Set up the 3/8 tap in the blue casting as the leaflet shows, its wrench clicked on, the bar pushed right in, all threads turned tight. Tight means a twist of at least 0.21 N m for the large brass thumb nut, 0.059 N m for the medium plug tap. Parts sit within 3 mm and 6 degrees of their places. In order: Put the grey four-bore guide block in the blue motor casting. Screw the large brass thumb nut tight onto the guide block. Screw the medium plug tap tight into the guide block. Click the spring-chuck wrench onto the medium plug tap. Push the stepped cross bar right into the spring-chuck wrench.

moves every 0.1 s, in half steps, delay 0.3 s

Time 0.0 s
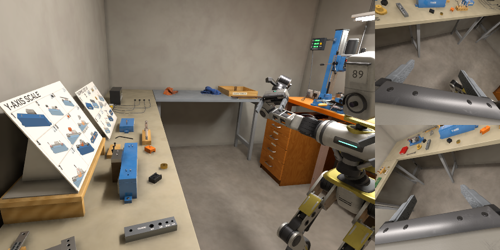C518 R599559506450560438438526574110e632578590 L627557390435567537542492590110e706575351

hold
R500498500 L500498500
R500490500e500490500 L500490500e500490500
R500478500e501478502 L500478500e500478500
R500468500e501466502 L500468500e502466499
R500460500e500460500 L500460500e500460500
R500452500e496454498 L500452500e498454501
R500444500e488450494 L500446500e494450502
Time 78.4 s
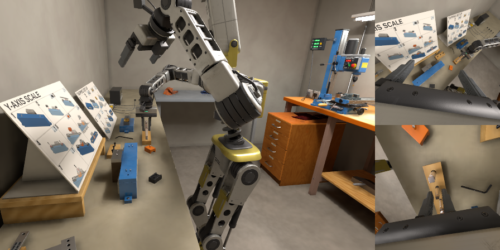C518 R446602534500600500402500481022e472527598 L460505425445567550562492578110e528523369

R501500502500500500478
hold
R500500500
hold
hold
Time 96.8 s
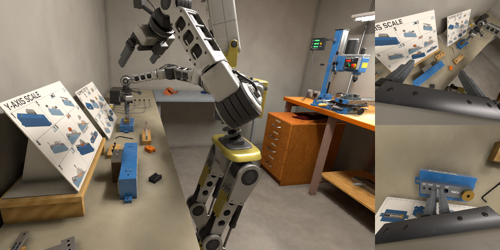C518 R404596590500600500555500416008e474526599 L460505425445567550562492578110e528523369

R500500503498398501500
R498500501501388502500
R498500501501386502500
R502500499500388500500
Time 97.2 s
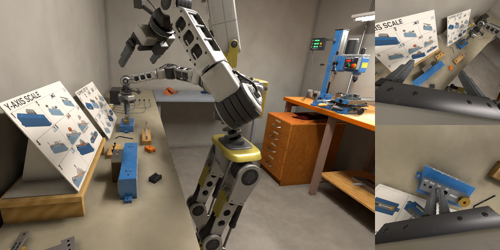C518 R404596590500600500581500441008e474525599 L460505425445567550562492578110e528523369

R502500499500388500500
R500500500500388500500e502496499
R500500500500388500500
R499500498500388500500
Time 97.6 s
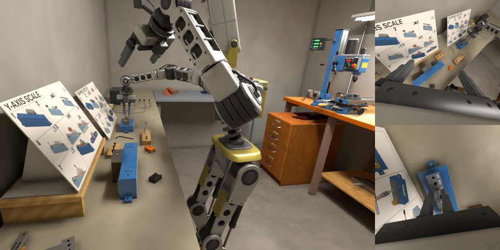C518 R404596590500600500598500522019e474526600 L460505425445567550562492578110e528523369

R500500500500388500500
R500500500500388500500
R500500500500388500500
R500500500500386500500
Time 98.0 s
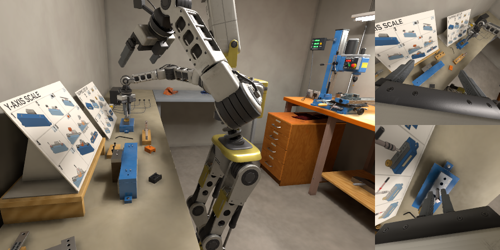C518 R404596590500600500547500588019e474526600 L460505425445567550562492578110e528523369

R500500500500388500500
R501500502500388500500e502498499
R500500500498388501500
R500500500498388501500
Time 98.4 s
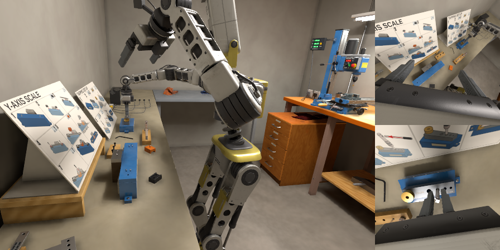C518 R404596590500600500464500593019e474527600 L460505425445567550562492578110e528523369

R500502500501388502500
R500500500501388502500
R500500500500390500500e497498500
R500500500500410500500
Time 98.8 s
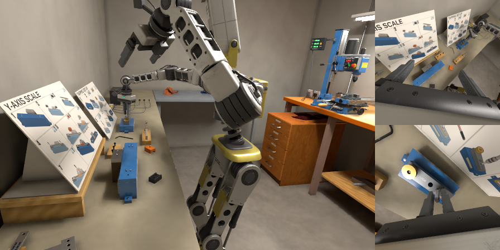C518 R404596590500600499406500534019e474527600 L460505425445567550562492578110e528523369

R499500498500440500481
R500500500500490500500
R500500500500538500500
R500500500500578500500
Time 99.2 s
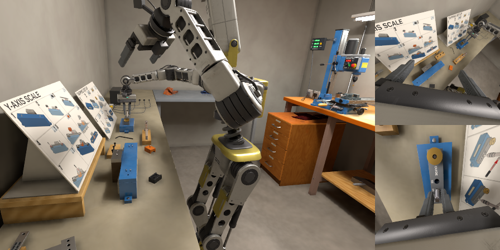C518 R404596590500600499409499458019e475527600 L460505425445567550562492578110e528522369

R500500500500602500500
R500500500500610500500
R500500500500612500500e499492498 Le498500501
R500500500500612500500
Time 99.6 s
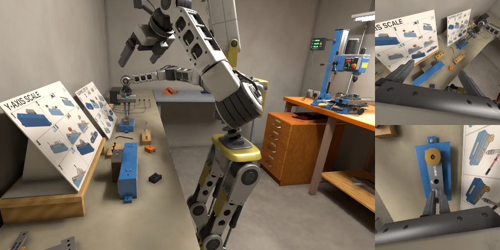C518 R404596590500600500402500478009e475528600 L460505425445567550562492578110e528522369

R500500500500612500500
R498500501500612500500
R498500501500612500500
R498500501500612500500
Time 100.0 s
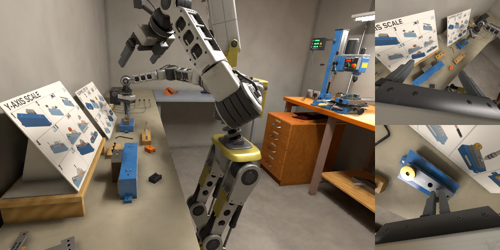C518 R404596590500600500419500558009e474527600 L460505425445567550562492578110e528523369

R498500501500612500500e499494498 Le498500501
R498500501500612500500
R498500501500612500500
R498500501500614500500
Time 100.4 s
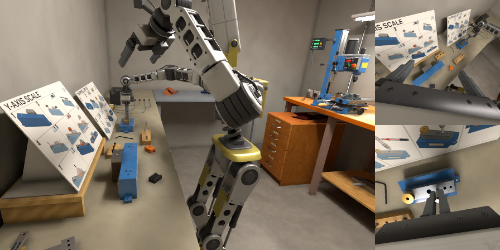C518 R404596590500600500490500600009e474527600 L460505425445567550562492578110e528523369

R498500501498614501500
R498500501498612501500
R498500501500612500500e498494497
R498500501499612498500
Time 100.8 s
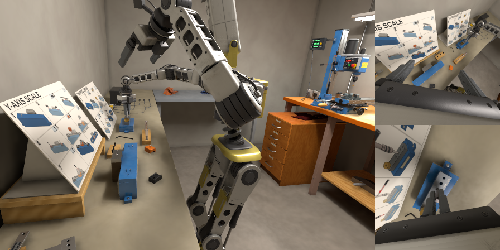C518 R404596590500600500569500572009e474526600 L460505425445567550562492578110e528523369

R498500501500612500500
R500500503500612500500
R500500503500608500500
R500500503500590500500e502494499
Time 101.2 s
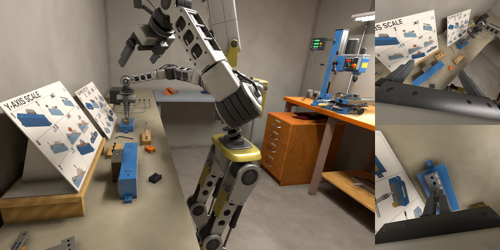C518 R404596590500600500600500495009e474526599 L460505425445567550562492578110e528523369

R500500503500564500500
R501500502500534500500
hold
hold
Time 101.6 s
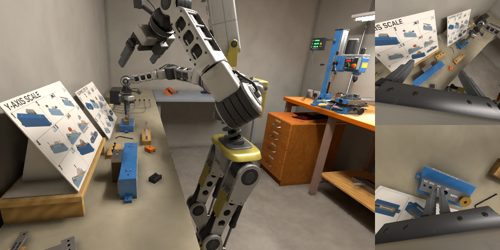C518 R404596590500600500568500426009e474525599 L460505425445567550562492578110e528523369

R501500502500476500510
R501500502500448500500
R500498500500420500500
R499500498500400500500
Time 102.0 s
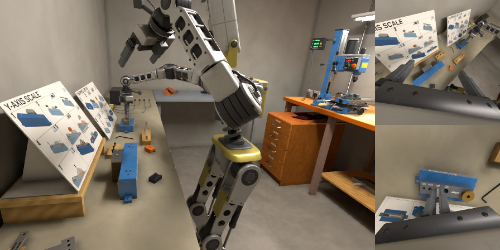C518 R404596590500600500556500417009e474525599 L460505425445567550562492578110e528523369

R499500498500390500500
R500500500500388500500
R501500502500388500500e499498498
R500500500501388502500
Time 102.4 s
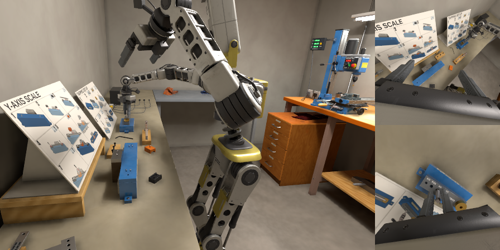C518 R404596590500600500591500460019e474526600 L460505425445567550562492578110e528523369

R499500498501386502500
R500500500500388500500
R501500502500388500500
R500500500500388500500
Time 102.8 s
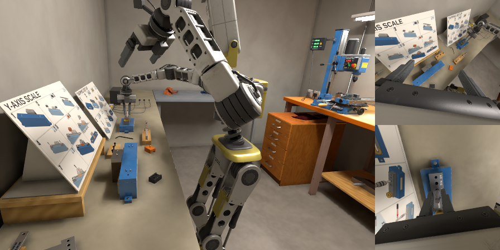C518 R404596590500600500590500543019e474526600 L460505425445567550562492578110e528523369

R500500500500388500500e498496497
R500500500500388500500
R500500500500388503500
R500500500500388500500
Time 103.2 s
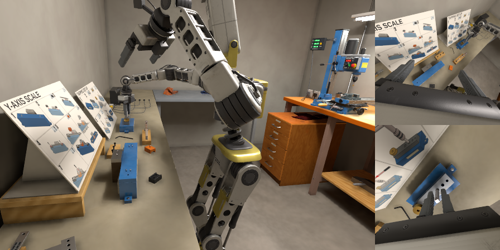C518 R404596590500600500527500596019e474527600 L460505425445567550562492578110e528523369

R500500500500388500500
R499500498500386500500
R500500500501386502500
R500500500500388500500
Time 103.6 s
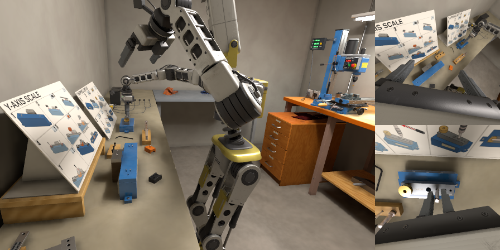C518 R404596590500600500445500584019e474527600 L460505425445567550562492578110e528523369

R501500502500388500500e498498501
R500500500500392500500
R500500500500412500500
R500502500500440500481
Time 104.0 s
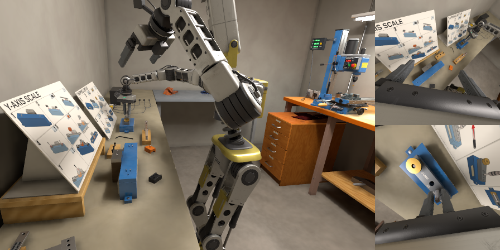C518 R404596590500600500401500513019e474528600 L460505425445567550562492578110e528523369

R500500500500490500500
R500500500500538500500
R500500500500578500500
R500500500500602500500e499494498 Le498500501
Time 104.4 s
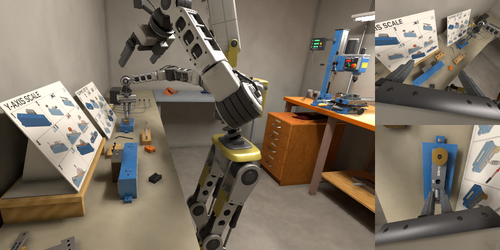C518 R404596590500600500414500449009e474528600 L460505425445567550562492578110e528522369

R500500500500610500500
R500500500500612500500
R500500500500612500500
R498500501500612500500
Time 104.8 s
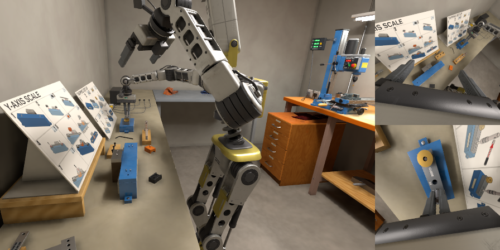C518 R404596590500600500400500498009e474527600 L460505425445567550562492578110e528523369

R498500501500612500500
R498500501500614500500e499492498 Le498500501
R498500501500614500500
R498500501500612500500
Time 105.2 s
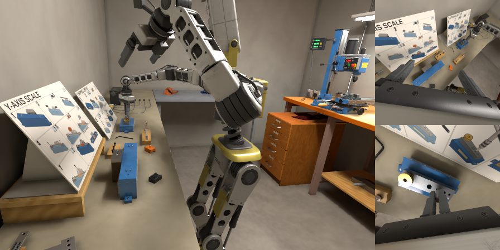C518 R404596590500600500433500574009e474527600 L460505425445567550562492578110e528523369

R498500501500612500500
R498500501500612500500
R498500501500612500500
R498500501500614500500
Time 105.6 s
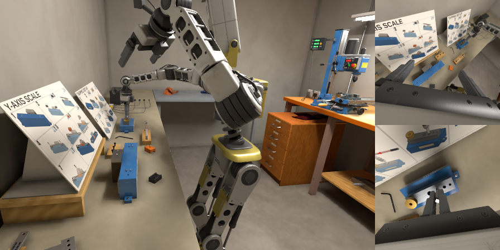C518 R404597590500600500512500599009e474527600 L460505425445567550562492578110e528523369

R498500501500614500500e499492498 Le498500501
R498500501498612501500
R498500501500612500500
R498500501500612500500
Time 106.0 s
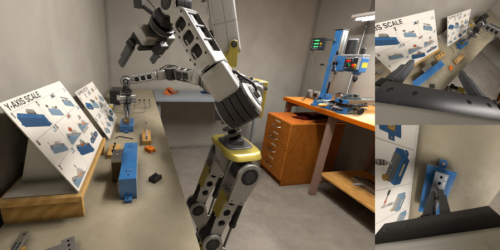C518 R404597590500600500583500556009e474527600 L460505425445567550562492578110e528523369

R498500501500612500500
R498500501500610500500
R500500503498590501500
R500500503498564501500
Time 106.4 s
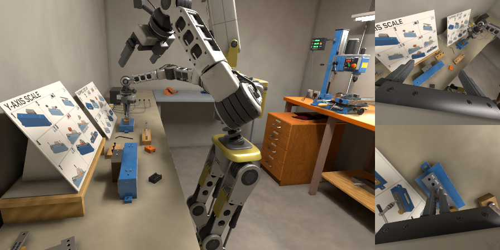C518 R404597590500600500597500474009e474526599 L460505425445567550562492578110e528523369

R498500501500534500500e500492497
hold
hold
hold
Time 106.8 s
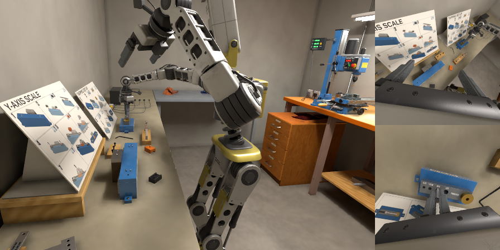C518 R404597590500600500559500419009e474526600 L460505425445567550562492578110e528523369

R501500502500474500510
R501500502500446500500
R498498501500416500500
R500500500500394500500
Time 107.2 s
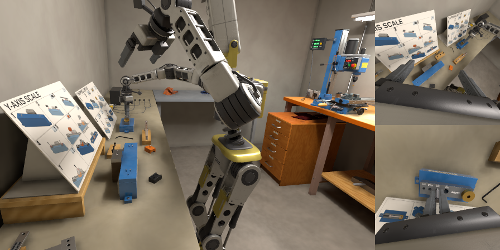C518 R404597590500600500555500416009e474525599 L460505425445567550562492578110e528523369

R500500500500384500500
R500500500501382502500
R500500500501382502500
R500500500500382500500e502498499
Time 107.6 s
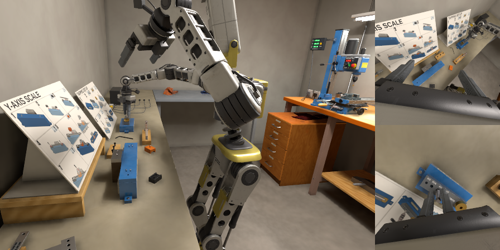C518 R404597590500600500592500462019e474526599 L460505425445567550562492578110e528523369

R500500500500382500500
R500500500500382500500
R500500500500384500500
R500500500501384502500
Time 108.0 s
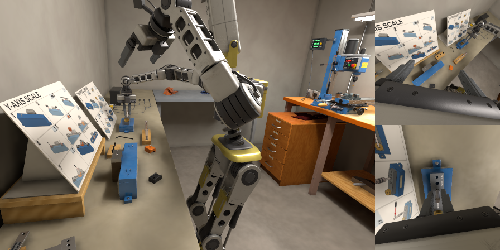C518 R404597590500600500587500549019e474526599 L460505425445567550562492578110e528523369

R500500500501382502500
R500500500500386500500e499498498
R500500500500408500500
R500500500500438500481
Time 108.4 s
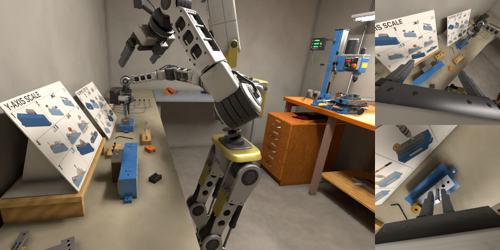C518 R404597590500600500517500599019e474527600 L460505425445567550562492578110e528523369

R500500500500488500500
R500500500500538500500
R498500501500578500500
R498500501500602500500
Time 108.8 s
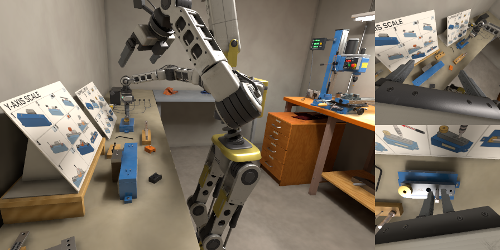C518 R404597590500600500450500587011e474527600 L460505425445567550562492578110e528523369

R498500501500612500500e500494500 Le498500501
R500502500500614500500
R500502500500614500500
R500502500500614500500
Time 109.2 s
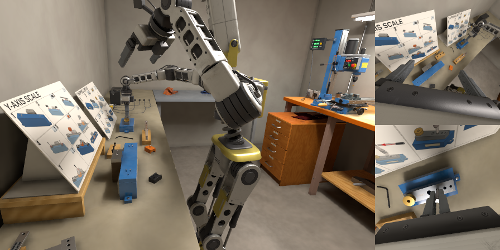C518 R404597590500600500499500600008e474527600 L460505425445567550562492578110e528523369

R500502500500614500500
R500502500500614500500e500494497
R500502500498614501500
R500500500498610501500
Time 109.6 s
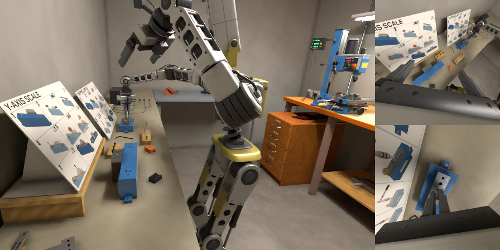C518 R404597590500600500576500565008e474527600 L460505425445567550562492578110e528523369

R500500500499590498500
R500500500499566498500
R500500500500536500500
hold
